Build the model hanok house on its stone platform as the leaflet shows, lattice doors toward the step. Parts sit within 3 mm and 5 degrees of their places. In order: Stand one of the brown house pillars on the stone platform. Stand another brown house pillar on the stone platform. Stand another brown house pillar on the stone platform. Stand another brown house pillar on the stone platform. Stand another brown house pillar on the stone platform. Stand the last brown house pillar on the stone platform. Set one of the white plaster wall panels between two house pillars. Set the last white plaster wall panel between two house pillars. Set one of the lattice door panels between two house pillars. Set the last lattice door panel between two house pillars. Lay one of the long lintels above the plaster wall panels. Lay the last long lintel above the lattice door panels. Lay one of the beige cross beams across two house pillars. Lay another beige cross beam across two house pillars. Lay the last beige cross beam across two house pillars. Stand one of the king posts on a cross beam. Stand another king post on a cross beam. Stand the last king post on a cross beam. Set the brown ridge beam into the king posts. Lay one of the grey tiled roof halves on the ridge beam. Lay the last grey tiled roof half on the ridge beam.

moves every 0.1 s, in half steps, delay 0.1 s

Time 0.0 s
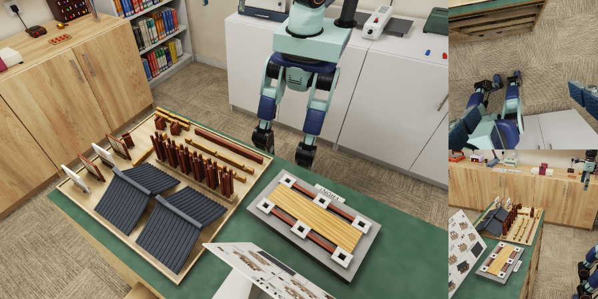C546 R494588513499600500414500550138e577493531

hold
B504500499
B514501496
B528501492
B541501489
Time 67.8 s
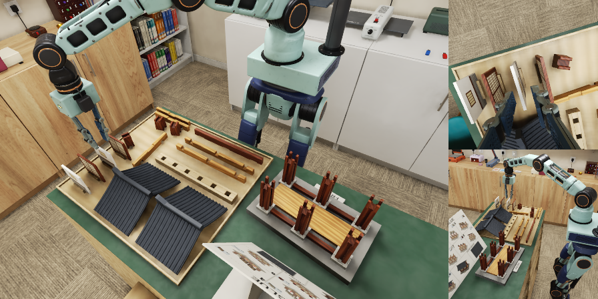C546 R393640403500600500560500580030e473550435

hold
hold
hold
hold
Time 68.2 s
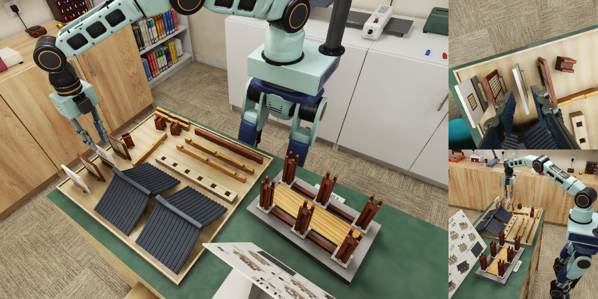C546 R392640403499600499560501580030e472551435

hold
R498516497503498500500
R495532494503496500500
R498544494
R500544497
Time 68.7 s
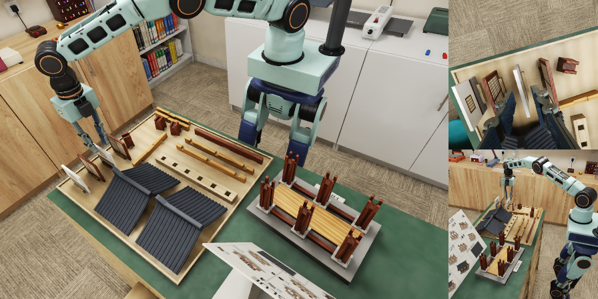C546 R392644402499600501558500581030e471554434

R502538499
R500530500
hold
R498504501
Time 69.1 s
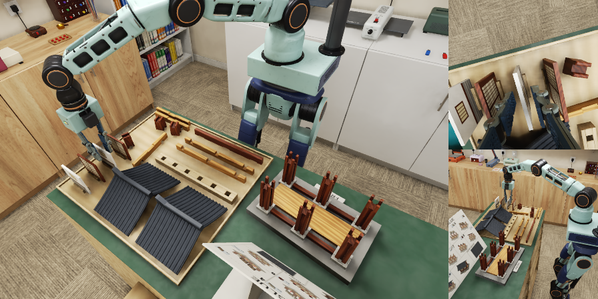C546 R392652402499600501558500581030e470558433

hold
R500500500500500500470
hold
hold
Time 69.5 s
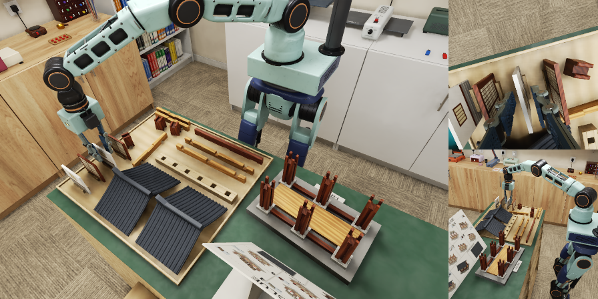C546 R391653402499600501558500581030e470558433

hold
hold
hold
hold
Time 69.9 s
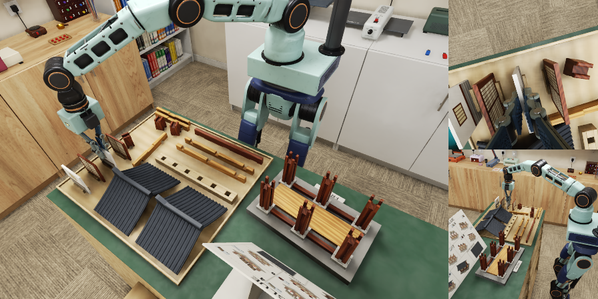C546 R391653402499600501558500581005e470558433

hold
hold
hold
R502478499
R510456497
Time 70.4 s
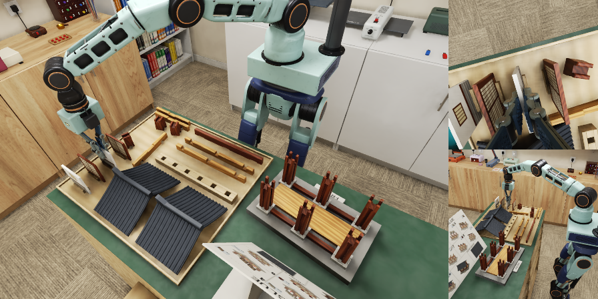C546 R391653402499600501558500581005e470558433

R534450492
R556456485500502500500
R579458478
R595458474502502499500
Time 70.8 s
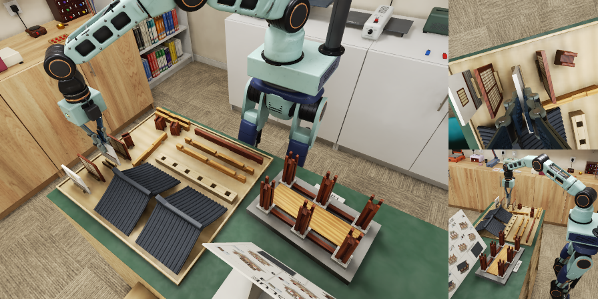C546 R398643400498600500559501581005e476546432

R600462470
R600466467502502499500
R599470466
R601472464500502497500
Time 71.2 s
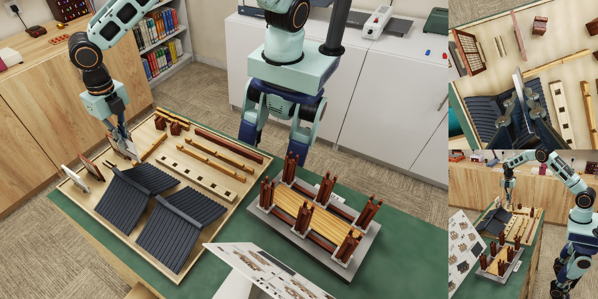C546 R419635394497600500560502580005e492528430

R600472463
R600474463500502497500
R600474460502502499500
R599476458502502499500
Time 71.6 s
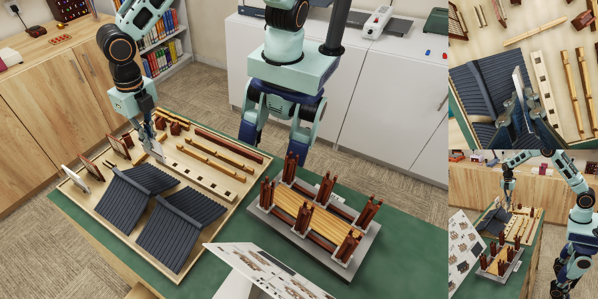C546 R441629386498600499561502579005e506517429

R599476456
R598478457500502497500
R598478454
R597480452502502499500
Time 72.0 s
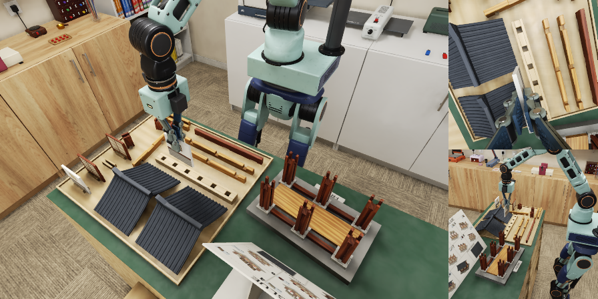C546 R462624377498600500562501578005e519511430

R596480451
R596482451
R594482449499502498500
R593482448
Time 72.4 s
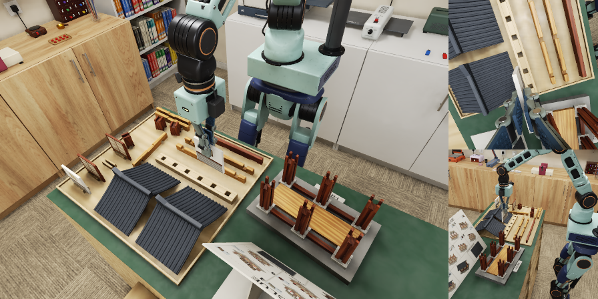C546 R484620367498600500563501578005e529508429

R594482445500502500500
R592484443500502500500
R592488443
R591488442499502498500
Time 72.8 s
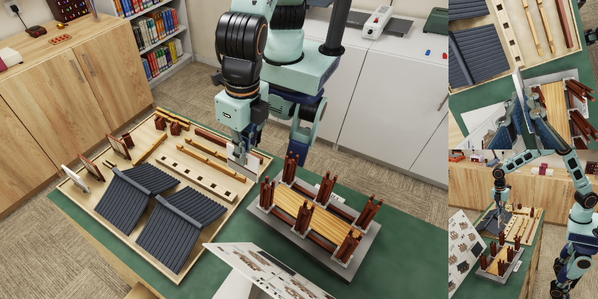C546 R504616355498600500564501576005e538508427

R590488440
R589490438499502498500
R588494437500502500500
R586496435500502500500
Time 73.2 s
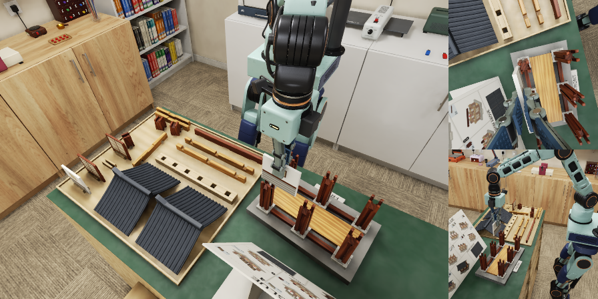C546 R524613342499600500565501576005e545512421

R584502435499502498500
R576508438499504498500
R557516452
R538522467
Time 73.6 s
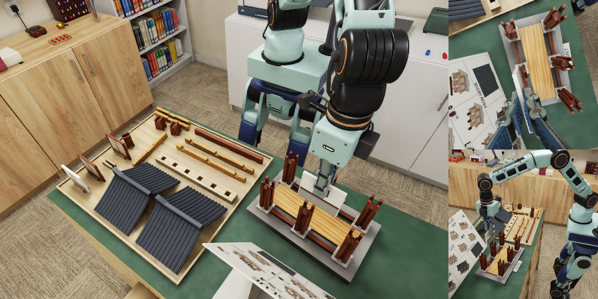C546 R543614328499600501567500574005e551521412

R517516482
R505506494
hold
hold
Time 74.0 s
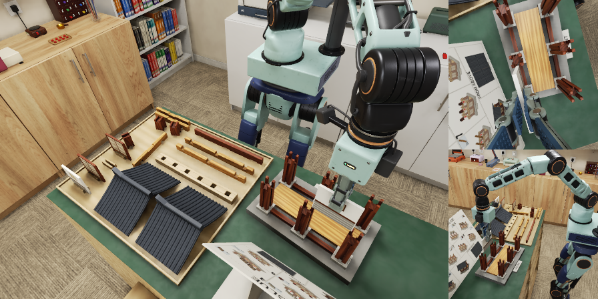C546 R548617324499600500567501574005e553525408

hold
R498502501
R498506501
R500508500
